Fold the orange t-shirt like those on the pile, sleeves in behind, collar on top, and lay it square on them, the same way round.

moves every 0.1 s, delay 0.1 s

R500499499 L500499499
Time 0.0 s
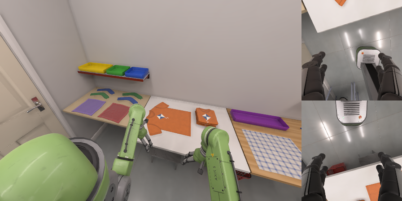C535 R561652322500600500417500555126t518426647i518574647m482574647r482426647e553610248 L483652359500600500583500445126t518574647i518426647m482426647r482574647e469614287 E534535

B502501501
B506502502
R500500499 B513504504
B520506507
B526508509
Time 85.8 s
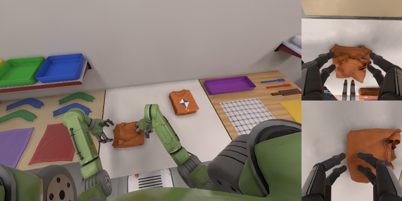C554 R487683322476597497404476490028t518478647i518522646m482522646r482478647e545640262 L434676316534594505485500599086t518551647i518449647m482449647r482551647e448638248 E492555

R500510499
R501510499
R501509499500500500500
R501508499
R500507499
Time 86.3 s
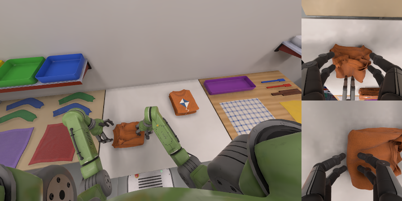C554 R487688322476597497404476490028t518478647i518522646m482522646r482478647e545641262 L434676316534594505485500599086t518551647i518449647m482449647r482551647e448638248 E492555

hold
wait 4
R501499499
hold
hold
R501500498
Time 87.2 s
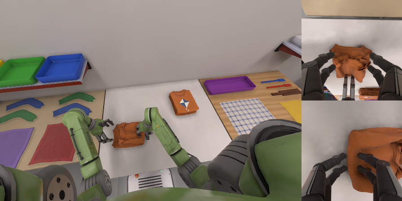C554 R487690322476597497404476490028t518478647i518522646m482522646r482478647e546642261 L434676316534594505485500599086t518551647i518449647m482449647r482551647e448638248 E492555

hold
hold
R500501500
R500502500
R500502499
R500502499
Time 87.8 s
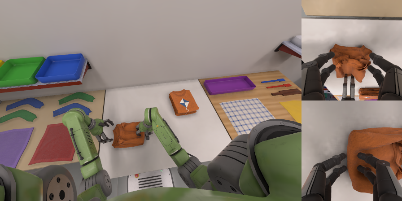C554 R487691322476597497404476490028t518478647i518522646m482522646r482478647e546642261 L434676316534594505485500599086t518551647i518449647m482449647r482551647e448638248 E492555

R500503499
R499503499
R499502499
R500502499
hold
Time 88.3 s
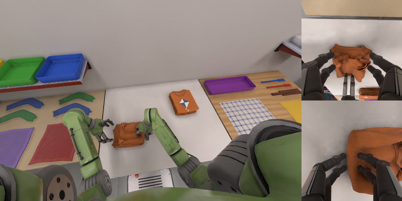C554 R487692322476597497403476490027t518478646i518522646m482522646r482479647e545642262 L434676317534594505485500599086t518551647i518449647m482449647r482551647e448638248 E492555

hold
Rr500499500
hold
Ri500501501
Rt500499501
hold
Rr500499500
hold
Rt500498500
hold
Rt501498501
hold
hold
Rt500498501
hold
Ri500500499
hold
hold
Rt500497501
hold
Ri500500501
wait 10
Ri500501500
hold
Rt500497501
hold
hold
hold
hold
hold
Rt500496501
hold
hold
Rt500501500i500498500m500498500r500502500
Rt500508498i500489497m500489497r500510497
Rt500514495i500479492m500480493r500520493
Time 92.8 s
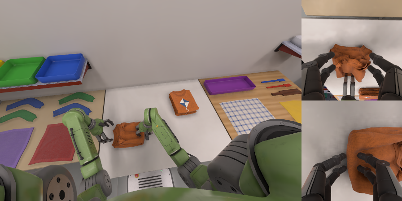C554 R487692322476597497403476490026t518479646i518521647m482521646r482479646e545642262 L434676317534594505485500599086t518551647i518449647m482449647r482551647e448638248 E492555

Rt500517493i500475489m500476490r500523490
Rt500515494i500478490m500480491r500520491
R500501499t500508498i500489496m500489496r500511496 L501499499
R500502499t500504500i500494499m500494499r500507499
R500502499t500502500i500497500m500498500r500503500
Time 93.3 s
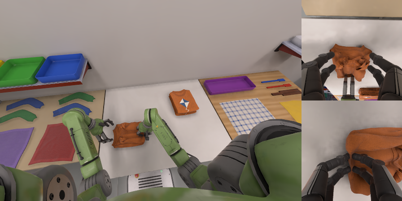C554 R487692322476597497404476490002t519490644i518508643m482508643r482491643e546642261 L434676317534594505485500599086t518551647i518449647m482449647r482551647e448638248 E492555

R500502499t500501501i500499501m500499501r500502501
R500502499t500500501i500501501m500501501r500500501
R500502499i500502502m500502502r500499501
hold
Rt500500501m500502501r500499500
Rt500498501i500504502m500503501r500497501
Rm500504501
Ri500505502r500498501
Rt500501500i500501501m500499500r500501500
Rt500506497i500492497m500489496r500510496
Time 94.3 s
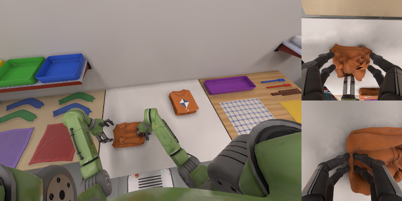C554 R486693322476597497404476490006t519488646i518510645m482512646r482487646e545642262 L434675317534594505485500599086t518551647i518449647m482449647r482551647e448638248 E492555

Rt500513494i500483492m500481491r500519491
Rt500515493i500480490m500479489r500521489
Rt500520489i500471484m500472483r500529483
Rt500522487i500468481m500469480r500532480
Rt500522487i500468480
Rr500532479
Rm500469480
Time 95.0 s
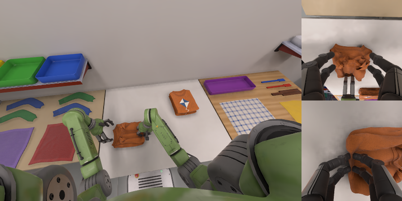C554 R486693322476597497404476490001t519492644i518509644m482507644r482491644e546642262 L434676317534594505485500599086t518551647i518449647m482449647r482551647e448638248 E492555

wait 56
L507500500t500493500i500505500m500505500r500495500
Re500501499 L513500501500500501500e503497496
L518500502t500495500i500505500m500505500r500495500e504497494
L520500502500500501500i500503500m500503500r500496500e504497494
Re500500499 L522501502500500501500i500502500m500502500e504497494
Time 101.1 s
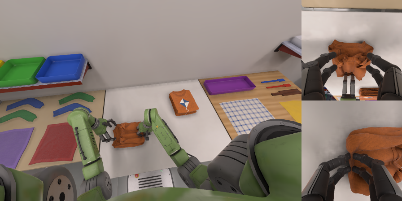C554 R486693322476597497404476490001t519492644i518509644m482507644r482491644e545643262 L439676317533594505485500599075t518545647i518454647m482454647r482546647e449637247 E492555

L523502502500500501500t500503500r500499500e503498494
L525503502500501501500t500496499i500511499m500511499r500490499e503501494
L526503502500501501500t500499500i500501500m500501500r500499500e502503495
L528503503500500501500t500499500r500502500e501502496
L529504503r500504500
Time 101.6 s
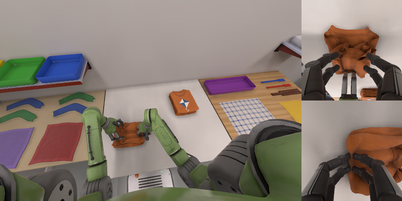C554 R486693322476597497404475490001t519492644i518509644m482507644r482491644e545643262 L452677319531595504486500599068t518544646i518460646m482460646r482540646e450637244 E492555

L530505503t500499500r500502500
L529506503
L525506502
L519508502
L511511501
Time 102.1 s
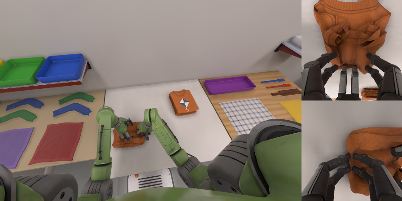C554 R486693322476597497404475490001t519492644i518509644m482507644r482491644e545643262 L466681321530595504486500599070t518543646i518457647m482457647r482543647e450638243 E492555

L505514500
L503516500
L502515500
L501510499
hold
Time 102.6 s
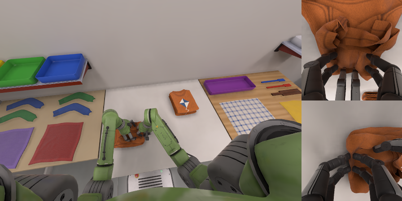C554 R486693322476597497404475490001t519492644i518509644m482507644r482491644e545643262 L469688321531595504486500599070t518543646i518457647m482457647r482543647e450640243 E492555

hold
hold
hold
Li500501500
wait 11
Lt500500501
hold
hold
hold
Li500500501
L498501499t500499499
L496501499
L495502498
